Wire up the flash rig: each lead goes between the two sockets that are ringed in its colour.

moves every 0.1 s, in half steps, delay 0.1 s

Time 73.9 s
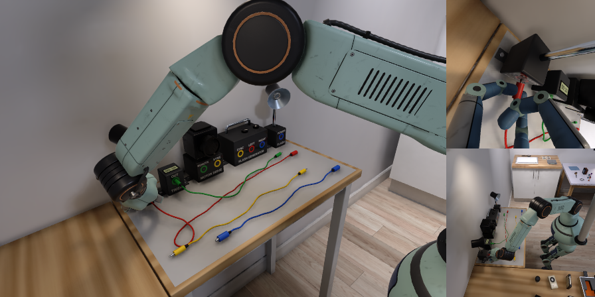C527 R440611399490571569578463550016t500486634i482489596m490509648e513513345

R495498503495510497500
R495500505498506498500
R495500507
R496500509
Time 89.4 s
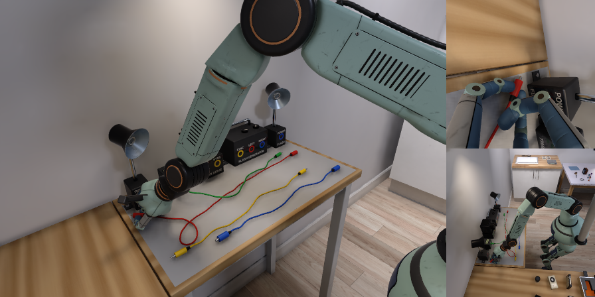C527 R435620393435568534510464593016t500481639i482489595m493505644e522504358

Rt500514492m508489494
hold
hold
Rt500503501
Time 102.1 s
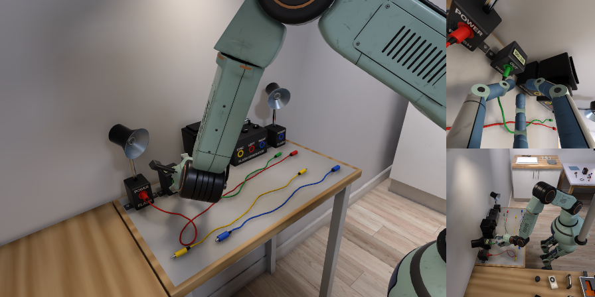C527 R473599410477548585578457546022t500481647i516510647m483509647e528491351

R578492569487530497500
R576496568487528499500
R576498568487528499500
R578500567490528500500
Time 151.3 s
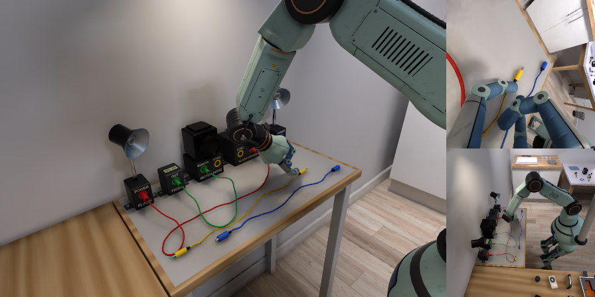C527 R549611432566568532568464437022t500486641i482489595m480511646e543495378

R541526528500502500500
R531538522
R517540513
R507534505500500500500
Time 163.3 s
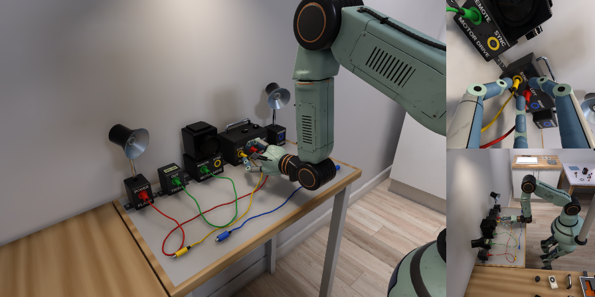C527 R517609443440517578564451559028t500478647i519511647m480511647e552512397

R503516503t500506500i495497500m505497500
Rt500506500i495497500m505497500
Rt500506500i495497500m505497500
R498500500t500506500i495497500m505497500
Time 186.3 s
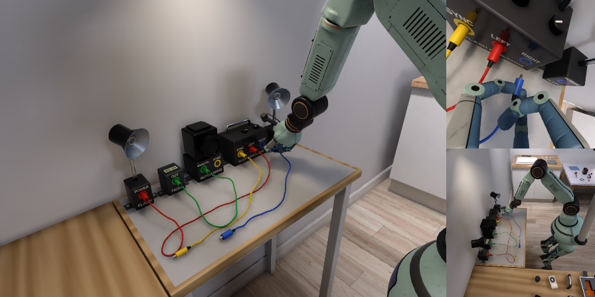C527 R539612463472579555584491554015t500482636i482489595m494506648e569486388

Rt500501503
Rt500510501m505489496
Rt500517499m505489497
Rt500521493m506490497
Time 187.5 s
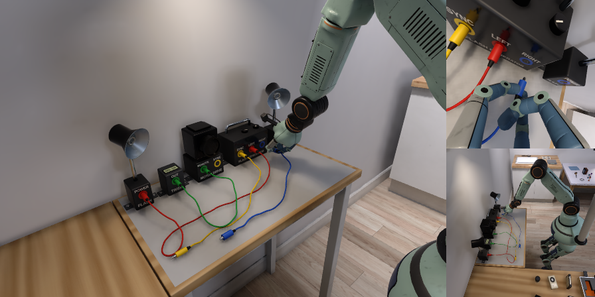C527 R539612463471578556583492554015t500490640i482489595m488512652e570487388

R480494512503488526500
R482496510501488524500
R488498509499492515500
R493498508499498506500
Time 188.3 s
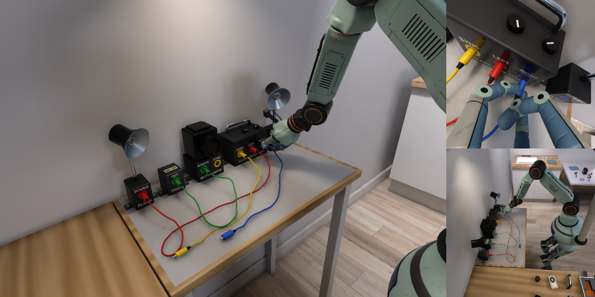C527 R533610466453570554579506561015t500490639i482489595m488512652e572490392

hold
R497500505
hold
hold
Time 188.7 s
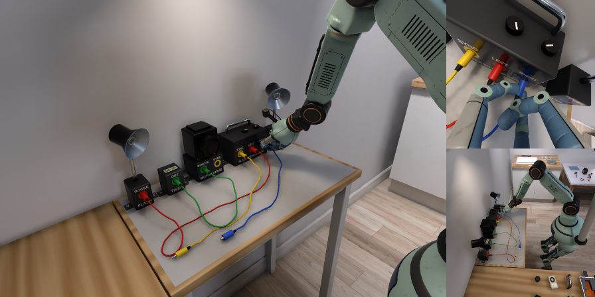C527 R533610467453570553579507561015t500490640i482490595m488511652e572490392

R496500509
R494502511502500498500
R494502511
R494498509
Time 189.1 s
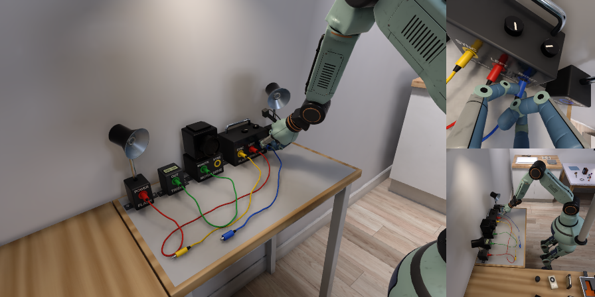C527 R533610467453570553579506561015t500490640i482489595m488510652e572490393

R495498507
hold
hold
hold
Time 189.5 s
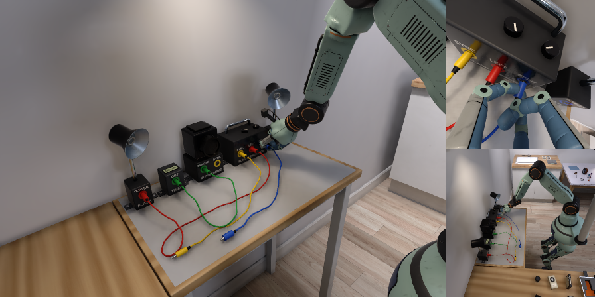C527 R532610468453570554579505561015t500490640i482489595m487509652e572491393

Rt500483503m491505500
Rt500486500m490503500
Rt500487500m490504499
Rt500495499m491505499
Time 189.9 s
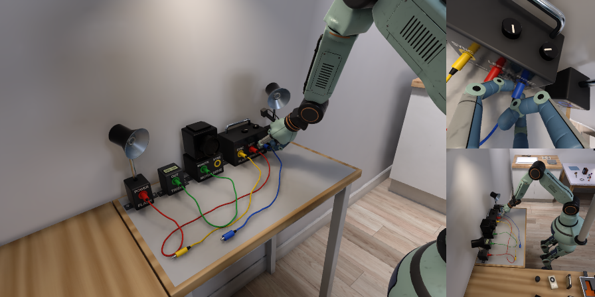C527 R532610469453570554579505561029t500477640i482489595m479512652e572491393

Rt500501500m493504498
Rt500503500m497502497
Rt500504500m501500497
Rm503499497
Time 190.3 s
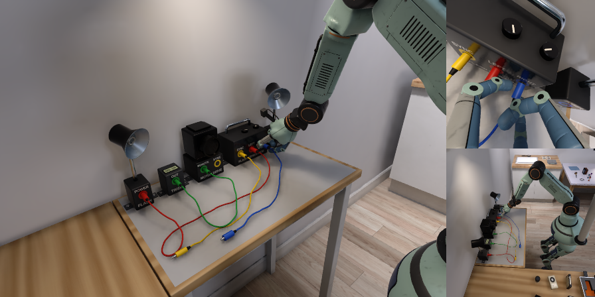C527 R532610469453570554579505561031t500478640i482490595m475514649e572491393

Rm502499498
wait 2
R502498491515492503500
R506494482531486504500
R510494479541484501500
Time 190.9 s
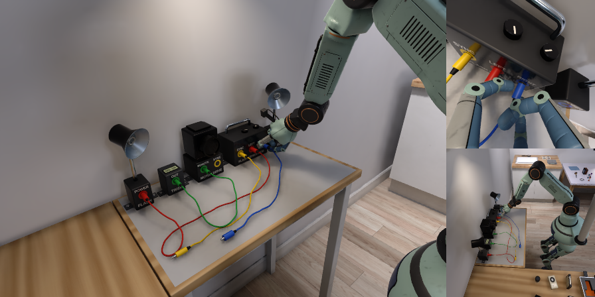C527 R532610467450565557576502565029t500479640i482489595m477513647e572491393

R512494479545484501500
R512494479547486500500
R510494479549488498500
R510496479549490498500
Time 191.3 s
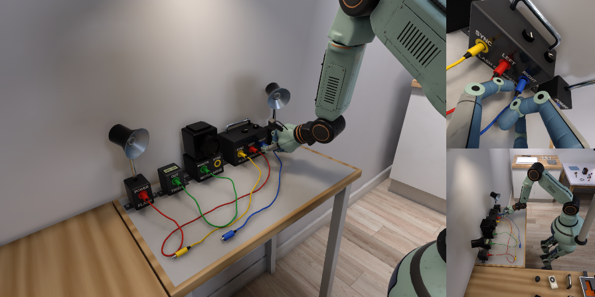C527 R534608463444544570569478569029t500479640i482489595m477513647e572497397

R510496479549492498500
R508496482542494497500
R507498484534496497500
R504500491520498498500
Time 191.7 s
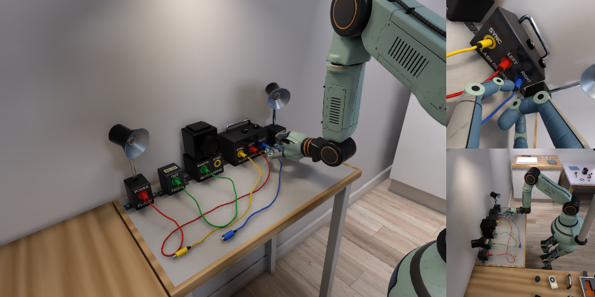C527 R536606460441524578565457562029t500479640i482489595m477513647e571505402

hold
R498500500
hold
hold
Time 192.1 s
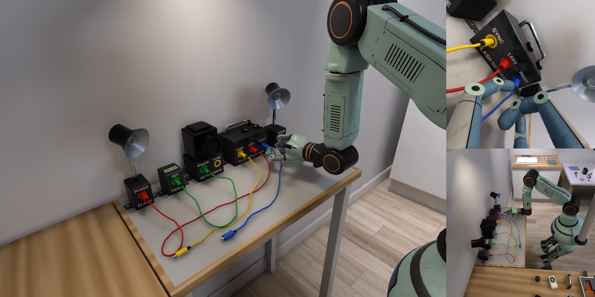C527 R537606459441517579564451559029t500479640i482489595m477513647e571508404

hold
Rt500504500i503502512m502499500
Ri507504517
Ri508505517m501499500
Ri510506516
Ri511507515
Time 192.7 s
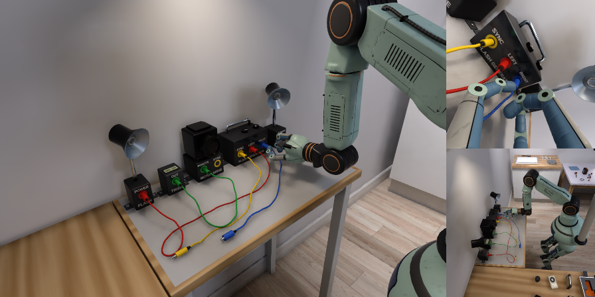C527 R537606459441517579564451559021t500483640i488493612m479512647e571508404

Ri512507515
Ri514508514
Ri515508512
Ri512507510
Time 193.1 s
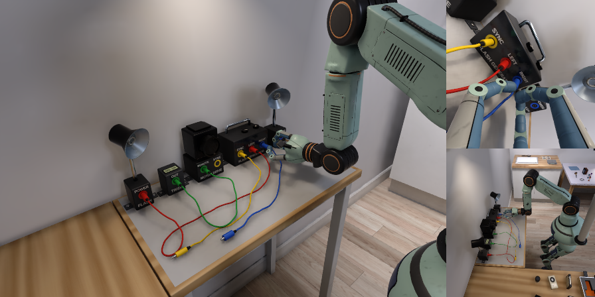C527 R537606459441517579564451559014t500483640i503502630m478512647e571508404

Ri509505508
Ri506504506
Rt500498502i506503506
R500504500t500496506i507504507m504498500
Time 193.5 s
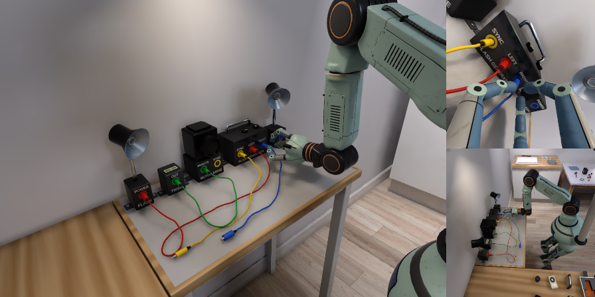C527 R537606459441517579564451559022t500483640i514508640m478512647e571508404

R504520501500498500500t500495506i505503506
R507534505t500498504i502501503m504498500
R505530505t500502501i498499501m504498500
R503514503t500504500i496498500m504498500
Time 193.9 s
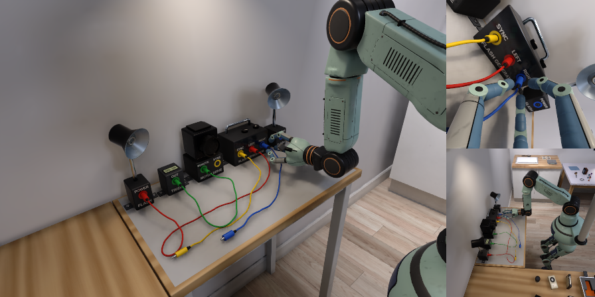C527 R538610459440517578564451559027t500479647i520511646m482510647e572513406

R500504502t500505500i496498500m504497500
Rt500505500i496498500m505497500
Rt500505500i496498500m505497500
R500500500t500505500i496498500m505497500
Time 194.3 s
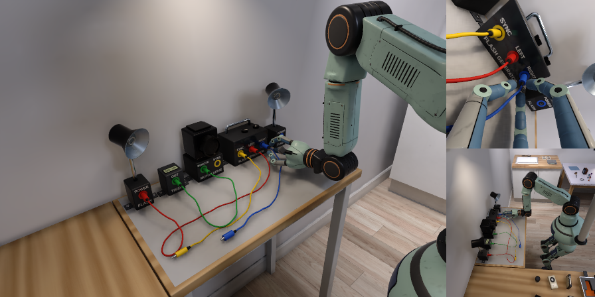C527 R538612459440517578564451559016t500485646i515509646m487507647e572514406

Rt500505500i496498500m505497500
Rt500505500i496497500m505497500
Rt500505500i496497500m505497499
R498500502t500505500i496497500m506496499
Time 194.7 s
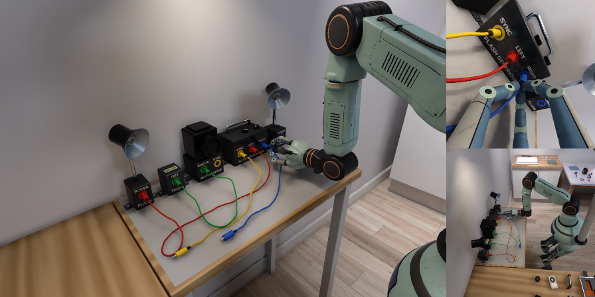C527 R538612459440517578564451559005t500490647i511506647m491505648e572514406

R497498505t500506500i496498500m507496499
R497498507t500501499i495498500m502498498
R498498509i495498500m502498498
R497498513i495497500
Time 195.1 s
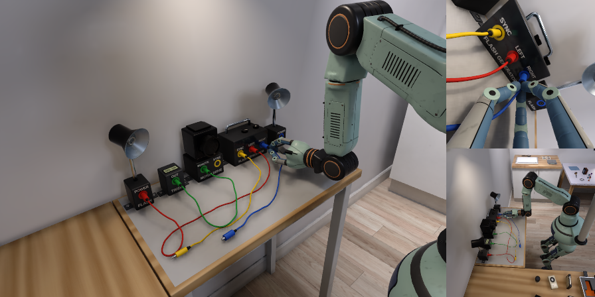C527 R538611460440518578564451559001t500491648i507504647m492505648e572514406

R495500513t500503499i498499500
R493500514t500515492i485492489m518490488
R489500515t500527483i474485476m532484474
R489500515t500530478i470483469m537481466
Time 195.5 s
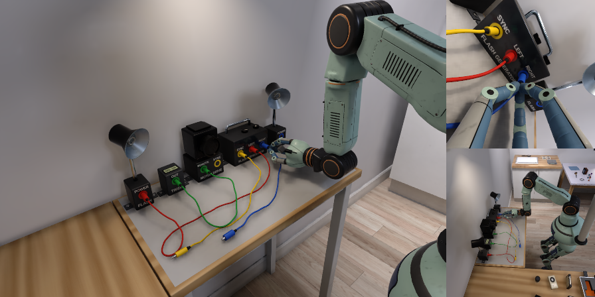C527 R538611461440518578564451560000t500492647i502502645m492502647e572514406

R488500513t500527482i474484475m533484472
R488500513t500527481i473483474m534484470
Ri472483473m534483469
R490500512t500528480i471482472m535483468
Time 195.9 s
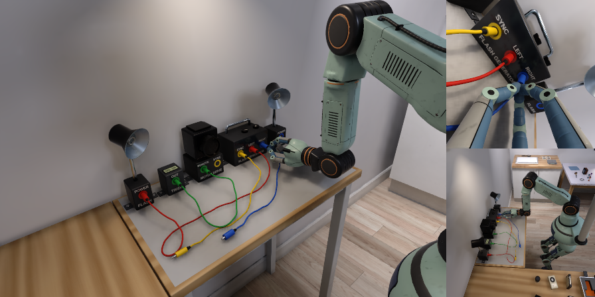C527 R537611462440518578564451560000t500493646i502502644m492501646e571514406

Rt500529479i471482471m536483467
R490500512i470482470m536483466
hold
R492500510t500521485i479487480m528488477
R495500507t500503495i498498495m508499493
R497500505t500490500i513506502m493508500
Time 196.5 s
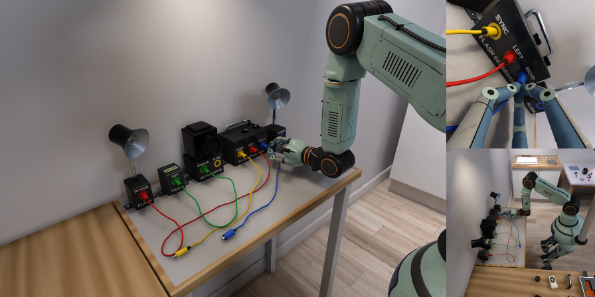C527 R537611462440518578564451560000t500492645i502502643m492501645e571513406

R500498498t500488501i516508503m491509501
R510488479498496498500t500487502i515507504m491510502
R518476461493492495500t500494501i507504502m494505501
R506462450485478487500t500499501i502501501m498501501
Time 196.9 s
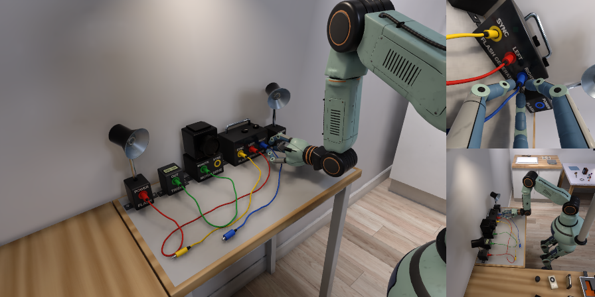C527 R539609458439520576561451562024t500479646i517510646m483510646e574509405

R486450444479464480500t500502500m500499500
R475456430480458476500m501499500
R466470417483454477500i499500500
R459482413485452479500
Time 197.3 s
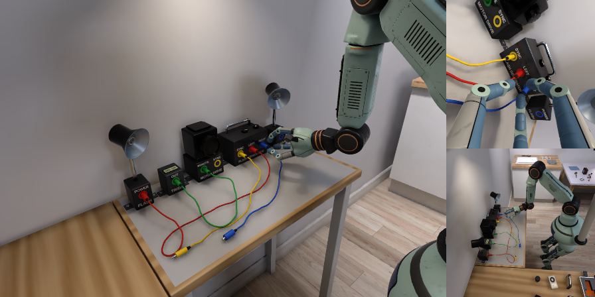C527 R533601443425540552533454582023t500481647i517510647m483510647e579490394

R459488413488454480500
R458490411492454481500
R458494409495454485500
R458498407495454485500
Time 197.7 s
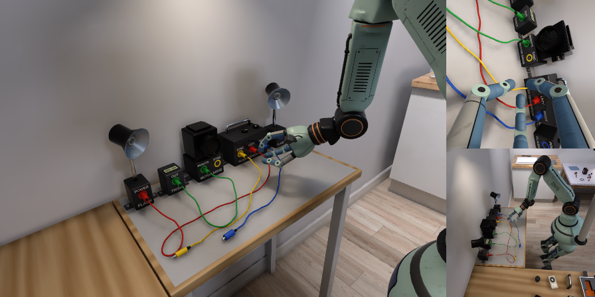C527 R524599423419553524498457590022t500481647i516510647m483510647e577481386

R458500409495454487500
R458504409497454488500
R458508411500454490500
R458512409500452490500
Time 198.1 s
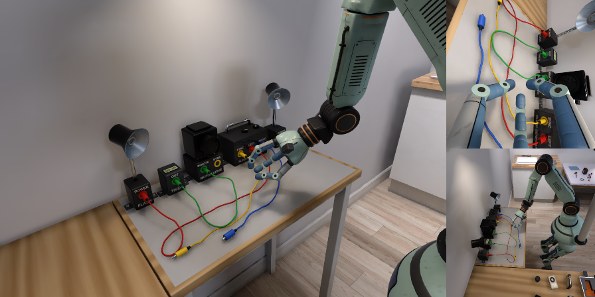C527 R516600405420560500469459586022t500481647i516510647m483510647e573479381

R458516411500452490500
R460526417501454487500
R463534424505456487500
R471540443505462487500
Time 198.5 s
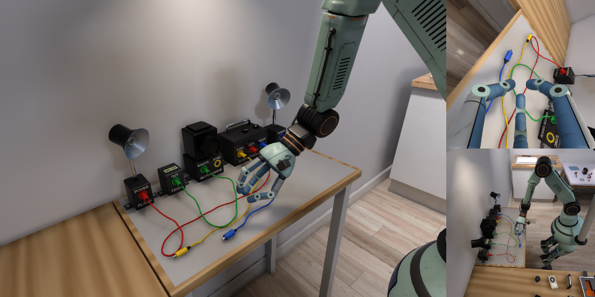C527 R507606384432568472435463566022t500481647i516510647m483510647e563480378

R482538463505472487500
R492522483504486491500
hold
R500500500
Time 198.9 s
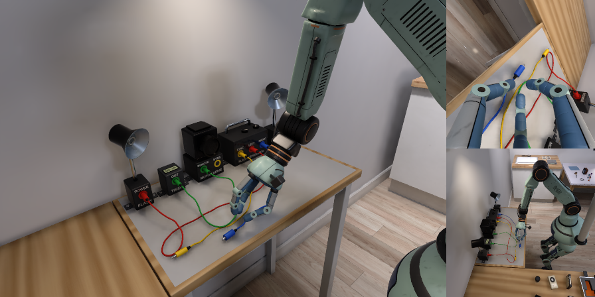C527 R505611378441573466425465556022t500481647i516510647m483510647e558482377

hold
Rt500496500i492495500m495503500
Ri482489489
Ri482489489m496502500
Ri483490487
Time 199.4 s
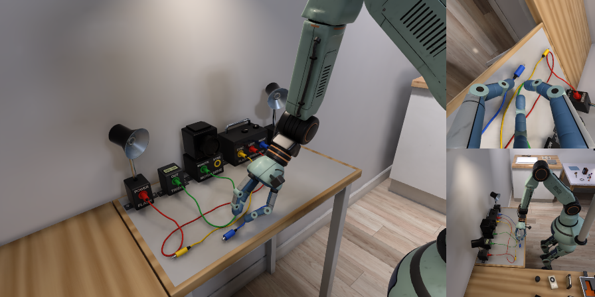C527 R505611378441573466425465556021t500478647i509506645m480511647e558482377

Ri485491486
Ri485492485
Ri489494486
Ri493496488
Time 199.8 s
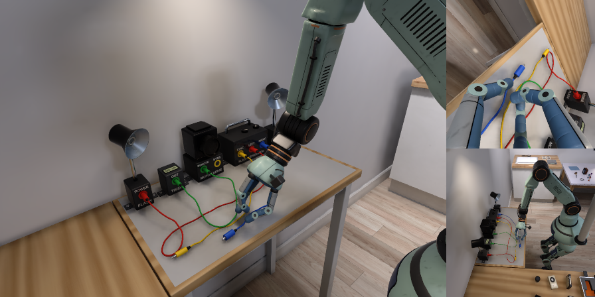C527 R505611378441573466425465556024t500477647i489493627m479512647e558482377

Ri496498490
Ri498499491
Ri499499492
Rt500503498i499499492
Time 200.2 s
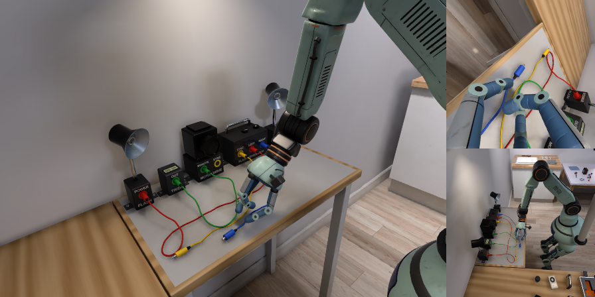C527 R505611378441573466425465556030t500477647i481490612m479512647e558482377

Rt500505497i500500492
Rt500486500i501500493
Rt500491499i501500493
Rt500506496i501500492
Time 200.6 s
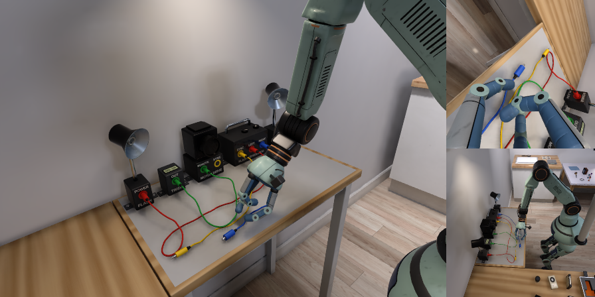C527 R505611378441573466425465556033t500473645i481489603m479512647e558482377

Rt500514495
Rt500512496
hold
hold
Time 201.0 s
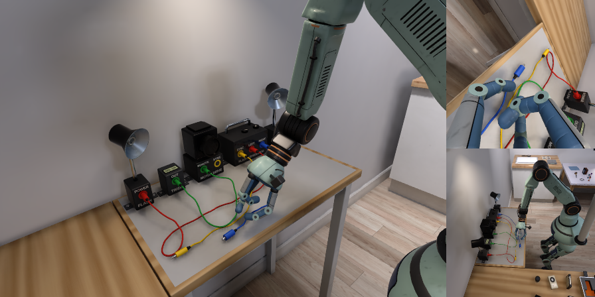C527 R505611378441573466425465556025t500484640i482489596m479512647e558482377

hold
hold
Rt500500501
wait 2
R486502481
R469508462
R465522458
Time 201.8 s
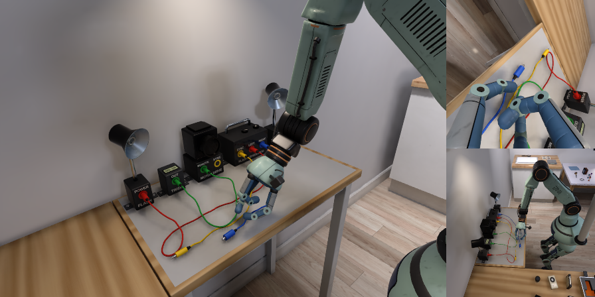C527 R502611376441573466425465556024t500485641i482489596m479512647e555483375

R471534467498500500500
R481538479t500499500
R492534491500500500500
R500520498
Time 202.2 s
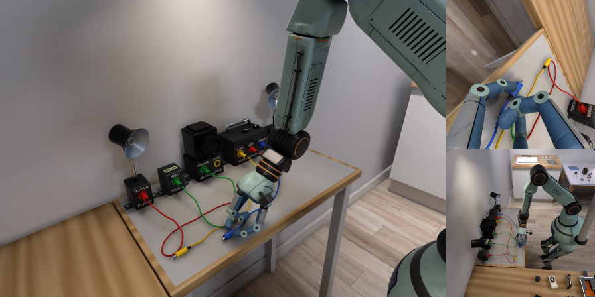C527 R497618370441573466425466557025t500484641i482489596m479512647e549488377

R502510500
Rm492497503
Rm488495504
Rm483493504
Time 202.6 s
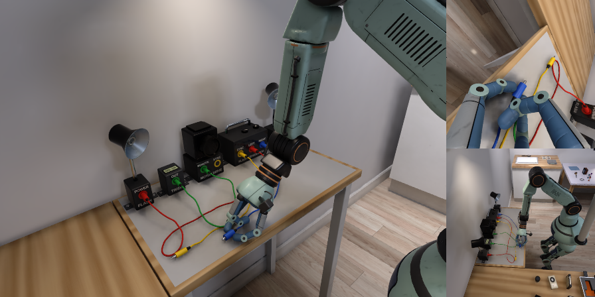C527 R497619370441573466425465556023t500484641i482489596m483514645e548489377

Rm480492504
R500508498m477494504
R500510498m475495504
Rm473496503
Rm471497503
hold
Rm492490503
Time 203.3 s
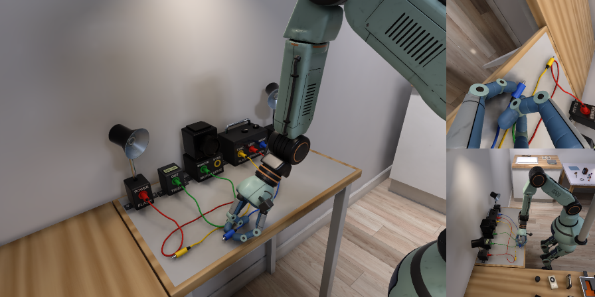C527 R497619370440573467425464556024t500484641i482489596m482513645e548489377

Rm507488500
hold
hold
Rt500502497m500492500
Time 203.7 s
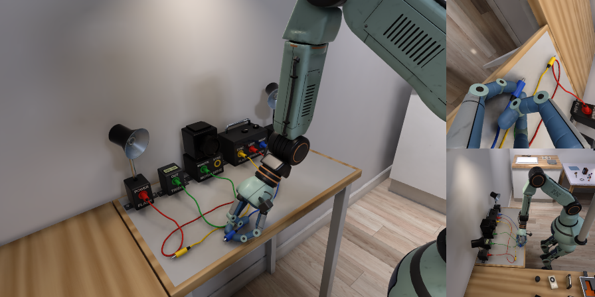C527 R497620370441573466425465557017t500483641i482489596m490508645e548489377

Rt500503496m501491500
Rt500502496m502490499
Rt500504495m502490499
Rt500506495m503490499
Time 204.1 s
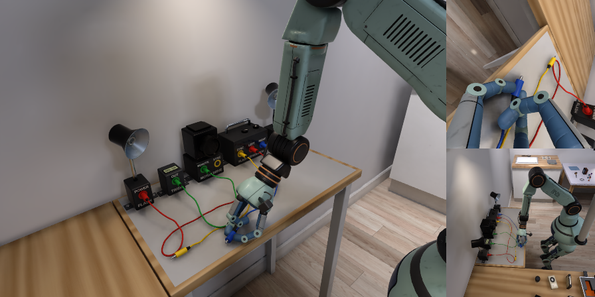C527 R497620370441573466425465557016t500482638i482489596m493507646e548489377

Rt500509494m503490499
Rt500512492
Rt500515491m503489498
Rt500517490m503488498
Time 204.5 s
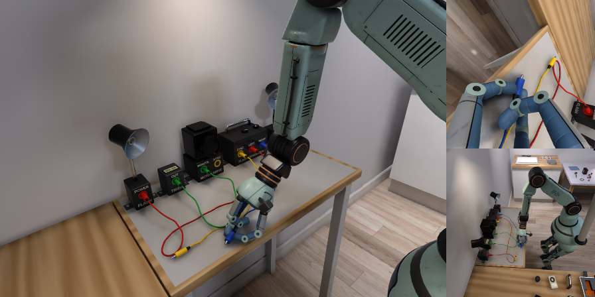C527 R497620370441573466425466557014t500486636i482489596m495509648e548490377

Rt500517489
hold
Rt500511493
hold
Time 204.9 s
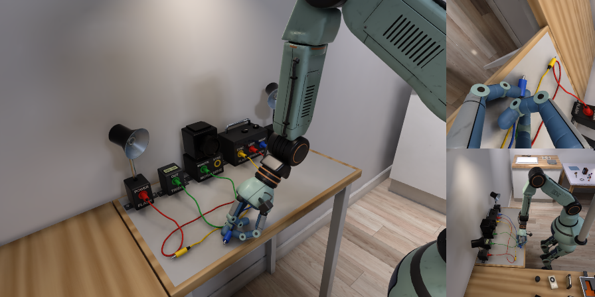C527 R497620370441573466425466556013t500493632i482489596m495515650e548490377

hold
R501474504500506500500
R504444509498512500500
R509418514498518502500
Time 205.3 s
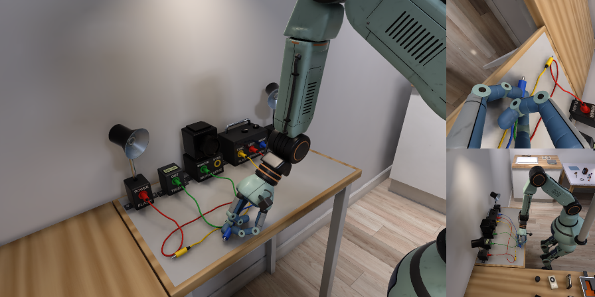C527 R497614371439573468428466560002t500500628i482489596m494501648e551485375

R515406521498526502500t500485511
R526408535497534505500t500484512
R528430537497532505500
R515468521t500492506
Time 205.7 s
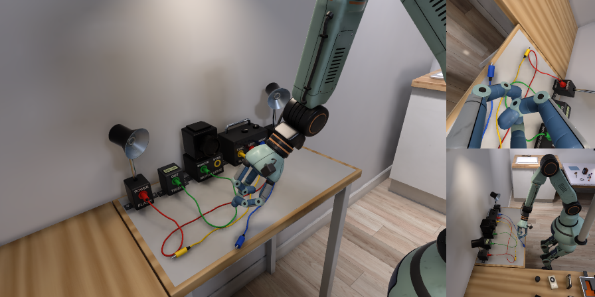C527 R502596377432570481443465575010t500491634i482489596m492494647e564471365

hold
hold
hold
R505512497500484500500
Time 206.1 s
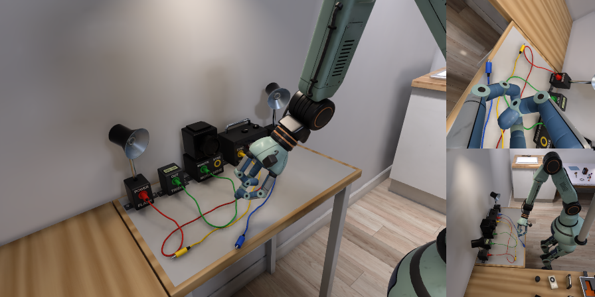C527 R502595378431570482444465575012t500490636i482489596m491494647e565470364

R509526496500466500500
R509536496500454500500t500495504
R511540494500448500500
R514542491500444500500
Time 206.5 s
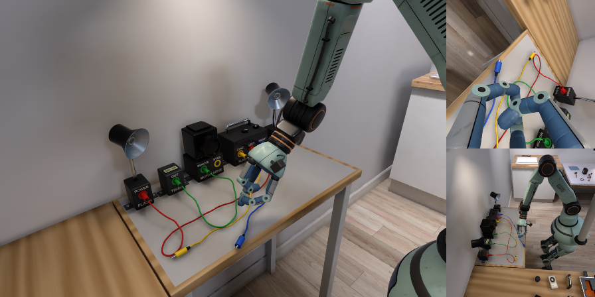C527 R505602376440570462424465555012t500490636i482489596m491494648e561477373

R515542493500446500500
R513536493500456500500
R509526494502466500500
R503514497502480500500
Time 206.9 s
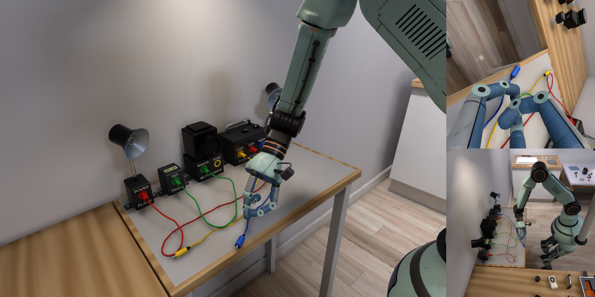C527 R508609374454570446411465529012t500490637i482489596m490494648e557485379

hold
hold
R500500500
Rm496514501
hold
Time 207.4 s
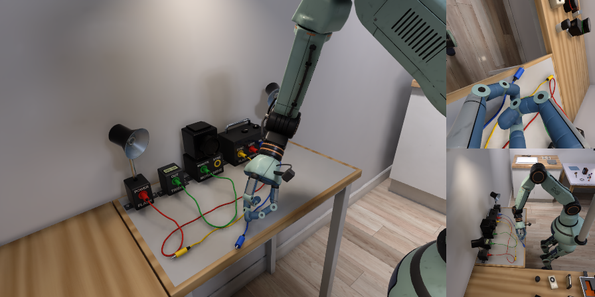C527 R508610374458571443409465523013t500488638i482489596m490497648e555487380

Rt500496502m495512500
Rt500498501m492507499
Rt500499501m492506499
Rm493505499
